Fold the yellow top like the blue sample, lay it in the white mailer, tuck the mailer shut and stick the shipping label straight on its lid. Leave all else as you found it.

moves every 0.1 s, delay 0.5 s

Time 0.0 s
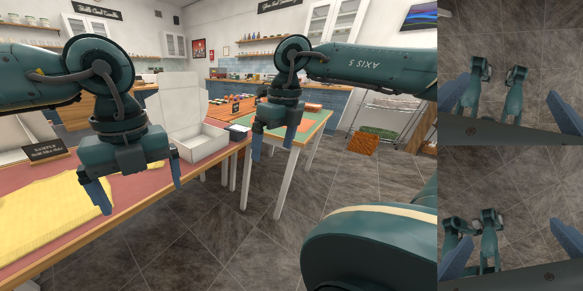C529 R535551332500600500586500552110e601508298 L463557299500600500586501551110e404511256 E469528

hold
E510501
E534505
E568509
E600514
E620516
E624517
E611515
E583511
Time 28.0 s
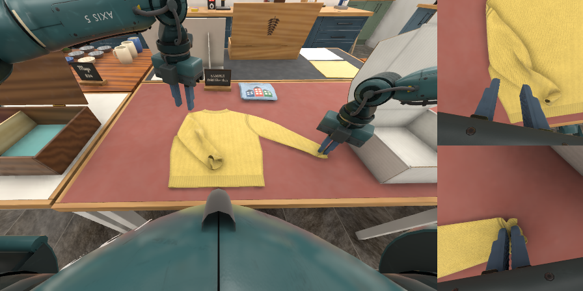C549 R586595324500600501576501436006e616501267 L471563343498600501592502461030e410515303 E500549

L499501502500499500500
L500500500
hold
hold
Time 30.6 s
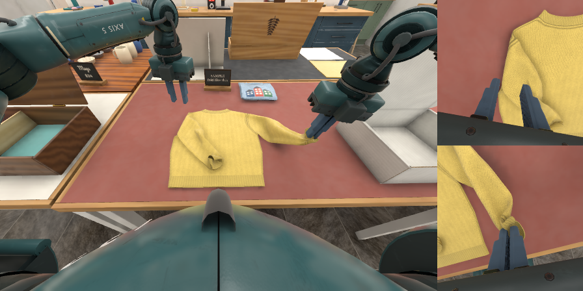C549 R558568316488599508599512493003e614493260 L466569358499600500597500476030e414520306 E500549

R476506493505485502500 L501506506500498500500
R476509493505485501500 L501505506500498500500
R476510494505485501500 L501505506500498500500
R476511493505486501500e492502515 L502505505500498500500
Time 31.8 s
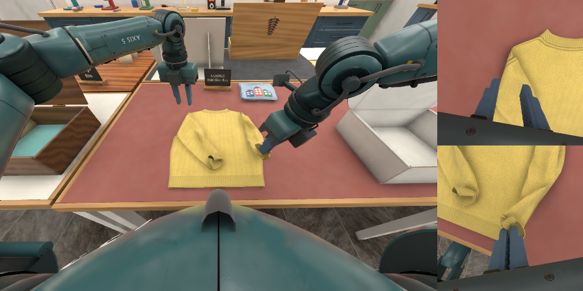C549 R526574308475595516580511559003e604494276 L468576365499600500599501485030e420524308 E500549

R486516496504492500500e491517518 L501503504500499500500
R490512497503494500500e497522516 L500503503500499500500
R493508498502495500500e500519512 L501502502
R496504499e501511506
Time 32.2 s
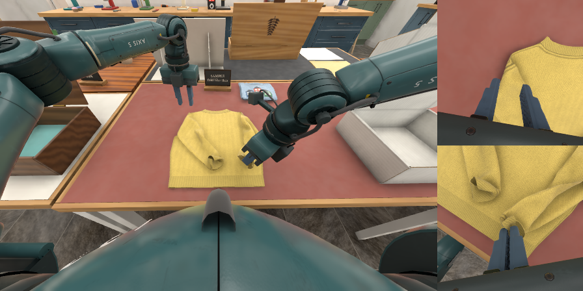C549 R515583305470594518566507575003e597497286 L468578368499600500599501488030e423525309 E500549

Re501505502
hold
hold
R500500500500500500518
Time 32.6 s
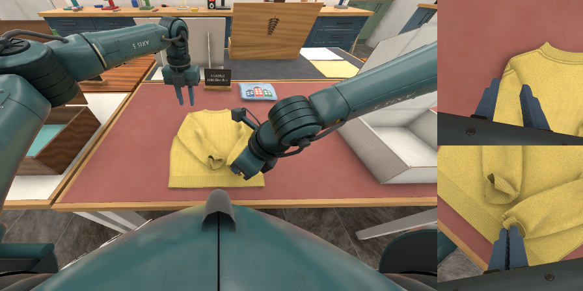C549 R510589304468593520557502582003e594505293 L469580369499600500599501490030e424526310 E500549

hold
hold
hold
R500500500500500501500
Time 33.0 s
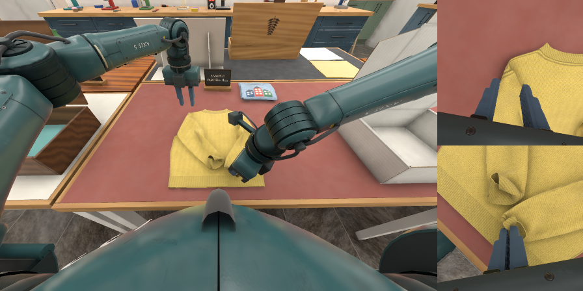C549 R509589304468593520556502583003e594506294 L469580370499600500599501490030e425526310 E500549

R498501497500500502500
R496502493500500503500
R494502489500499504500
R492500487500499506500
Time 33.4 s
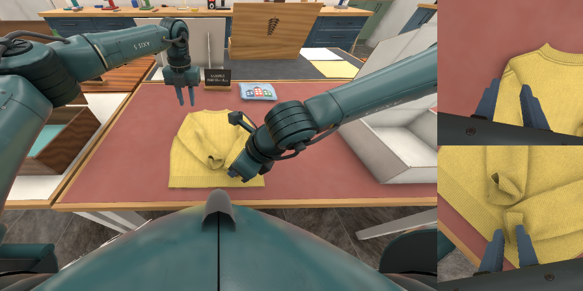C549 R509589304468593520556502583021e594506294 L469580370499600500599501490030e425526310 E500549

R492495484500500507500
R493489484500500506500
R496482489500500503500
R499477496498502501500
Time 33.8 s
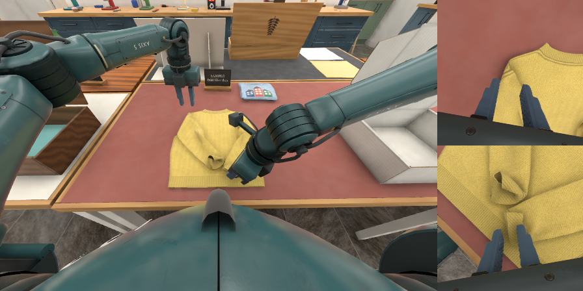C549 R508590302464591520556504583021e595507294 L469580370499600500599501490030e425526310 E500549

R502476500496504500500
R504476501495506500500
R506476502494508499500e511493487
R508477503492509498500e510495488
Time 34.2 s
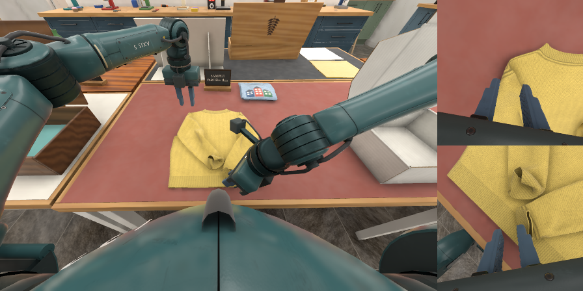C549 R505587295456588520555508583021e596506292 L469580370499600500599501490030e425526310 E500549

R510478503492510497500e509494489
R511479503492510496503e507493490
R511483503493509496500
R510487503494508497500
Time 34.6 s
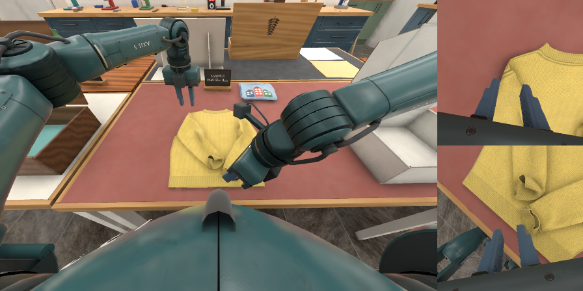C549 R506576295458589518561513578021e600501286 L469580370499600500599501490030e425526310 E500549

R507491502496506497500
R505493502497504497500
hold
R501499500
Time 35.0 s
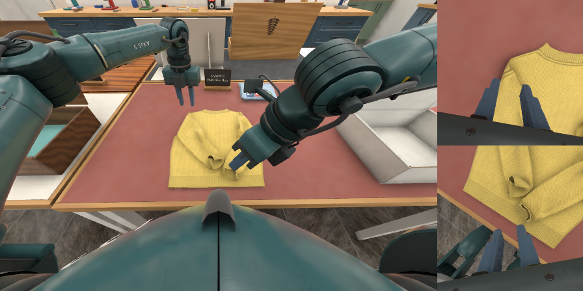C549 R510567297464592513572519567024e603498282 L469580370499600500599501490030e425526310 E500549

hold
hold
hold
R501500501500501500500
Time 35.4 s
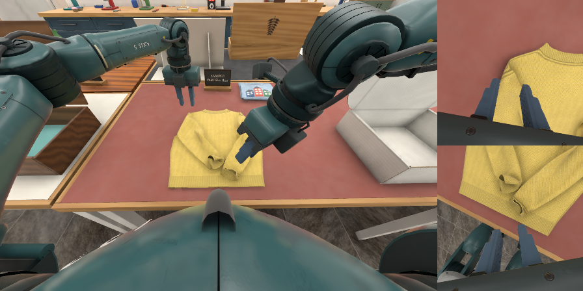C549 R513563298469594510578520559024e603497280 L469580370499600500599501490030e425526310 E500549

R502500502501502500500
R505499504501502500500
R508498506501504499500
R511497508501505499500e505495490
R513497509501506499500e506493487
R516496511502508499500e508495485
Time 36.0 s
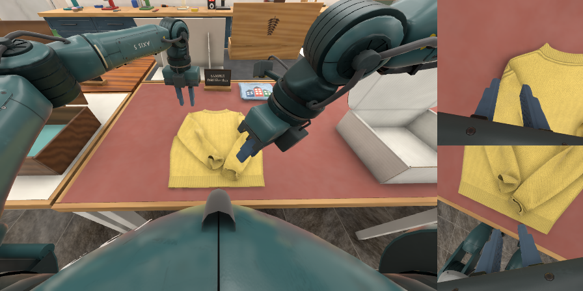C549 R514563298469595510579519559024e603497280 L469580370499600500599501490030e425526310 E500549

R519495512502510499500e509496483
R521494512502510499500e510496481
R523493512502511500500e511496479
R526492512502512500500e512497477
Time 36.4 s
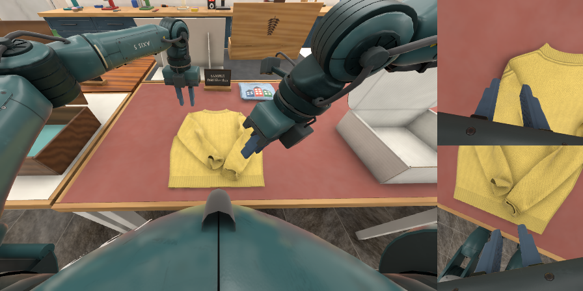C549 R518562300471595514582518554024e606496276 L469580370499600500599501490030e425526310 E500549

R528492512502513501500e513499476
R529491511502514501500e514501474
R530491510502515502500e514503473
R530490509502515504500e514506471
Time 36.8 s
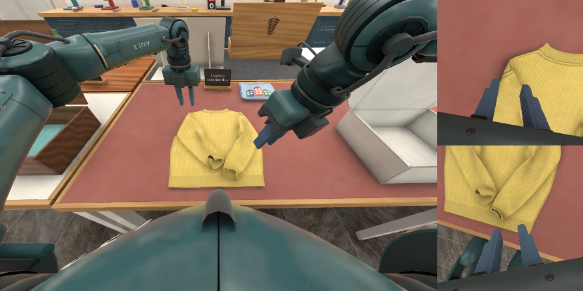C549 R526559305474594520589516542024e610494268 L469579370499600500599500490030e425526310 E500549

R530491507501515505500e515508471
R530492505501515506500e514512472
R528493503501514507500e514515473
R526494502500514508500e514518475
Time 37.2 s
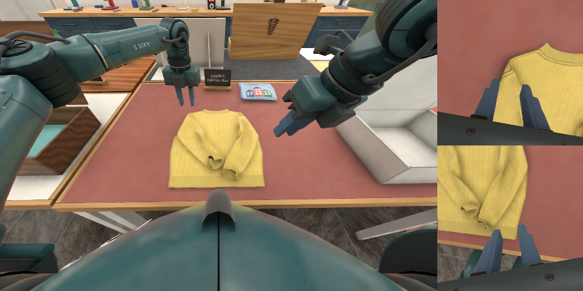C549 R539556310477593528596516524024e617495257 L469580370499600500599501490030e425526310 E500549

R523495501499513509500e513521477
R520497500499512510500e513525479
R515499499499511511500e512527482
R511501499499509512500e510529487
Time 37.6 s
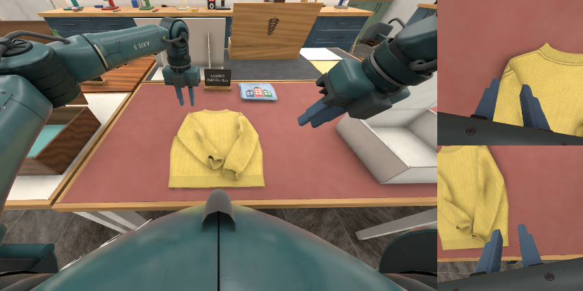C549 R552552313476591534597525503024e623501244 L469580370499600500599500490030e425526310 E500549

R506502499498507513500e509531491
R501503499497505513500e508531496
R496503499497503513500
R491504500497501512500e505532507
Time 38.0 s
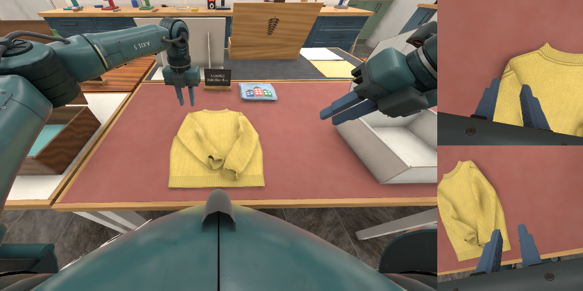C549 R561551313469587539591539485024e629511235 L469580370499600500599500490030e425526310 E500549

R486504500496499511500e504529512
R482503499496497510500
R478502499496496510500e500525520
R474502499496494508500e498522525 Le500498499
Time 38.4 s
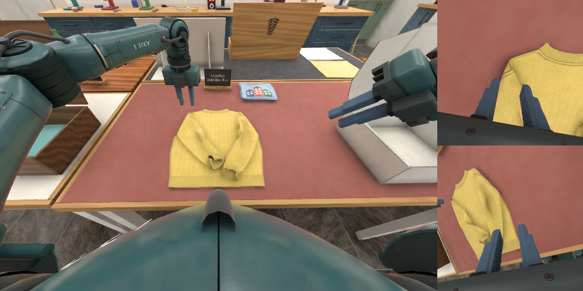C549 R563552312456581539580555475024e632525233 L469580370499600500599500490030e425526310 E500549

R472501498496492506500e497517528
R468499496496491505500e495514532
R468500495496491503500e494508531
R470501493496491501500e492503531
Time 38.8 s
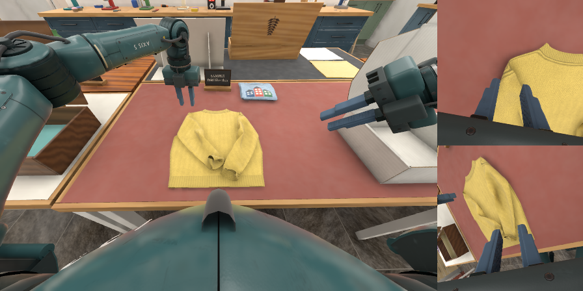C549 R556553312442574534570566474024e633538240 L469580370499600500599501490030e425526310 E500549

R472500492497490499500e490499532
R473501492498490497500e490493530
R475502491498491495500e489489529
R477503490498491494500e488486528
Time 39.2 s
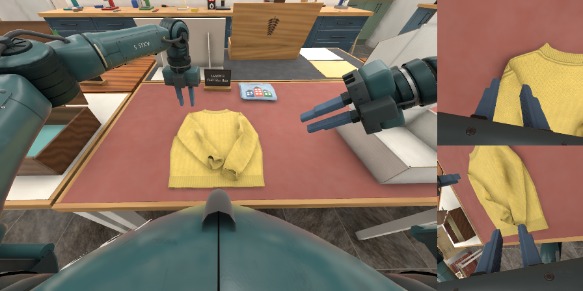C549 R543554311433571522567571477024e631543253 L469580370499600500599501490030e425526310 E500549

R480504490498492493500e488484525 Le500500500
R484505491499493492500e487481522 Le500500500
R487506492500494491500e487479519
R489506492500494490500e487479518
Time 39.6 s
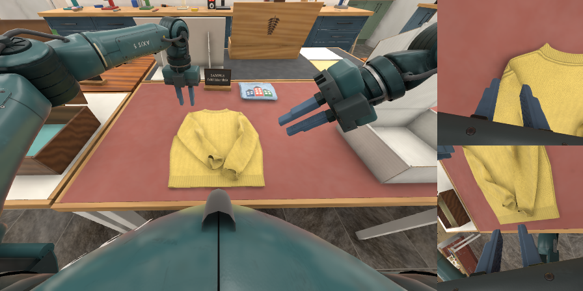C549 R531554308433573509572568485024e626541266 L469580370499600500599501490030e425525310 E500549

R492506493500495490500e487478515
R494506495500496490500e489475511
R497506496501497490500e489477509
R499506497501498491500e488479507
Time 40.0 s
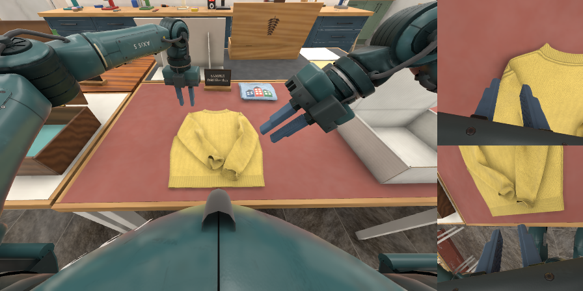C549 R523556304441581500581559492024e621533276 L469580370499600500599501490030e425526310 E500549

R500506498501499491500e490480505
R501505499501500492500e490481504
R502504499501500493500e492483502
R503504500501499493500e492485502
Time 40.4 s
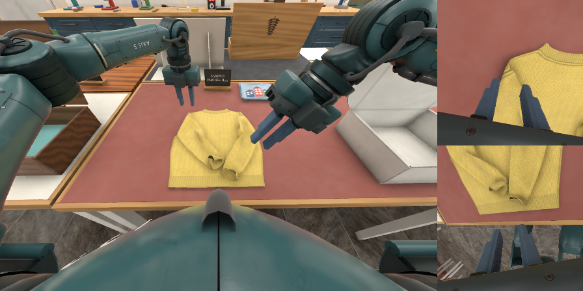C549 R519559301454589497589546498024e615523282 L469580370499600500599501490030e425526310 E500549

R503503500501500494500e493488501
R502502500501500495500
R502501500501500497500e496492500
R501501501501500498500e497493499
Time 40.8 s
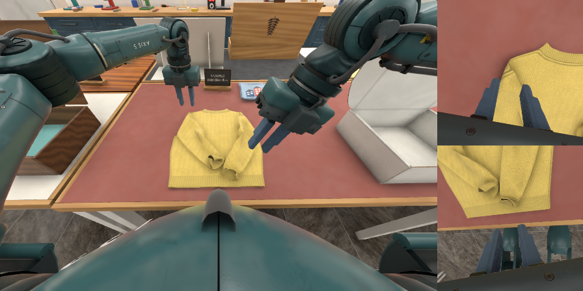C549 R520561300466594498594534500024e611515283 L469580370499600500599501490030e425526310 E500549

R501501500
hold
hold
hold
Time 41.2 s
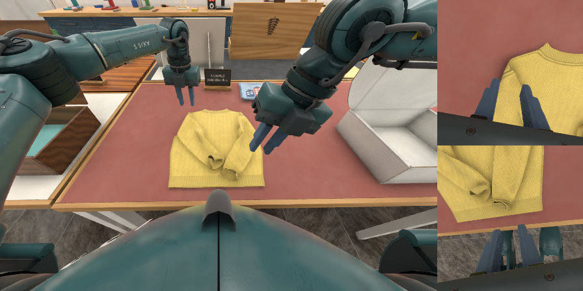C549 R521562300474597499597526501024e609510284 L469580370499600500599501490030e425526310 E500549

R499500500
R494500500500500499500
R488500500
R482501499500500498500
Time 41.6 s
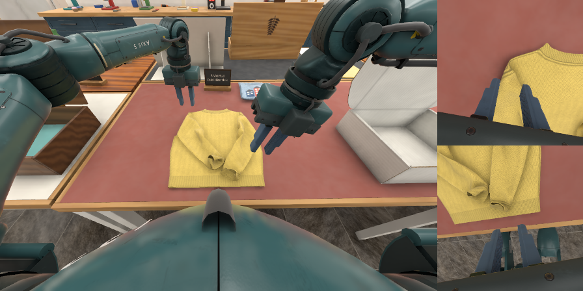C549 R521563300475597500597525501024e609509283 L469579370499600500599501490030e425526310 E500549

R476502499500500498500
R469503499500500497500
R464504499500500496500e459485520
R462505499500500496500
R462506500500500496500
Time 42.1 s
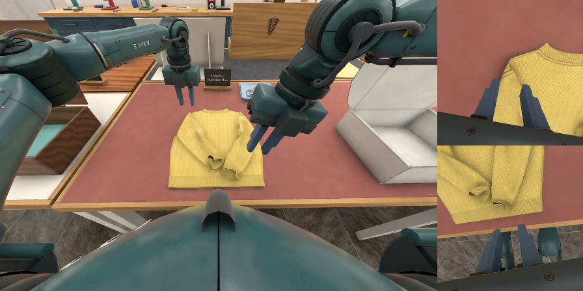C549 R518563300477597500597524501024e604507287 L469579370499600500599501490030e425526310 E500549

R463508500500500496500
R463509500500500496500
R463511499501500495500e452495508
R464513500501500495500
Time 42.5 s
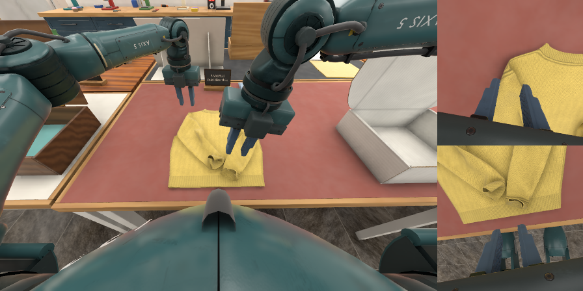C549 R504564300482598500598518501024e587502296 L469580370499600500599501490030e425526310 E500549

R466516500500498495500
R469520501500497495500
R474520501501496496500
R479517501501497497500
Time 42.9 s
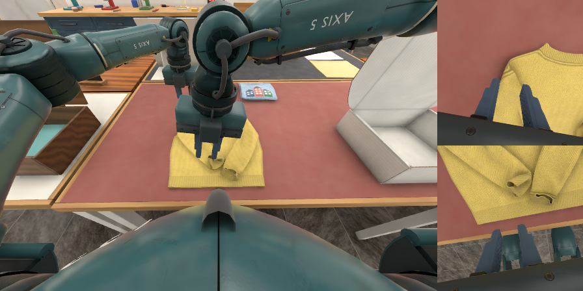C549 R487568299488599499599512501024e566500301 L469580370499600500599501490030e425526310 E500549

R485513501500498498500
R490510501500498498500
R495505500
hold
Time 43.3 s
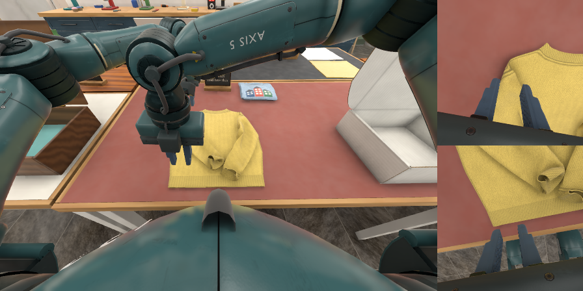C549 R473576299497600500600503504024e547504303 L469580370499600500599501490030e425526310 E500549

R500500500
hold
hold
R500503501 L500503498
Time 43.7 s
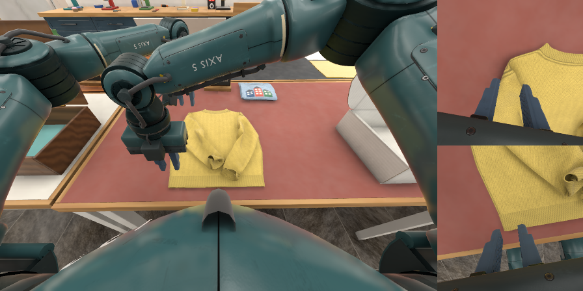C549 R467581300501600500600499508024e540507304 L469580370499600500599501490030e425526310 E500549

R500506501 L500506496500501499496
R499510501 L499509495501502499500
R499513500 L499512494501502500500
R500517501 L500517494500503500500
R500519501e496505501 L501520495500503500500
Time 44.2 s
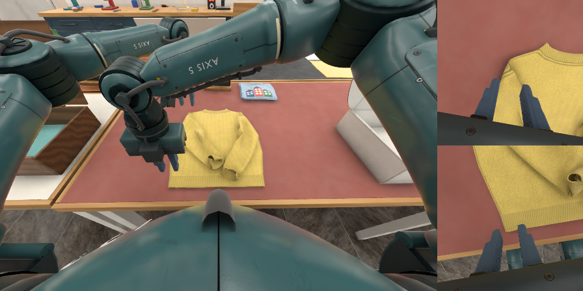C549 R467581300500600500600500508024e540507304 L469580370499600500599501490030e424526310 E500549

R500518501 L500520497500502500500
R500515500 L500516498
R500511500 L500512499
R500507501 L500509500
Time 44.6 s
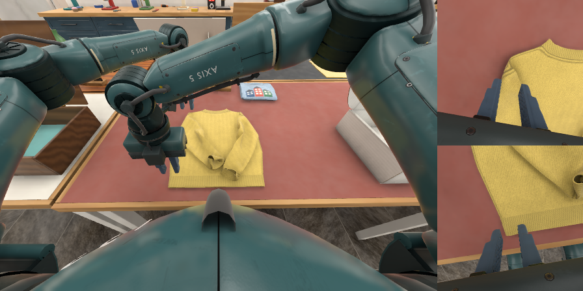C549 R467586300500600500600500508024e539510305 L469584367500600501599500487026e421528309 E500549

R500503501 L500505500
R500501500
hold
hold
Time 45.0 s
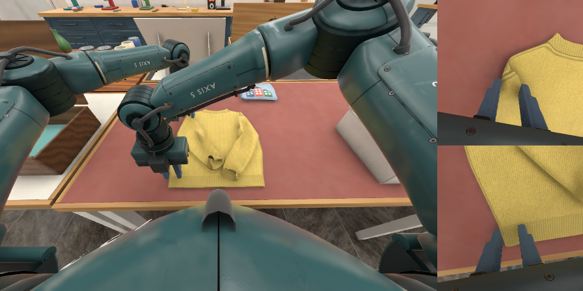C549 R467593300500600500600500508024e538512305 L469592366500600500599500484026e420531309 E500549

R500501500
R500502500 L500501500
R500503500 L500503500
R500503500 L500504500
R500503500 L500504500
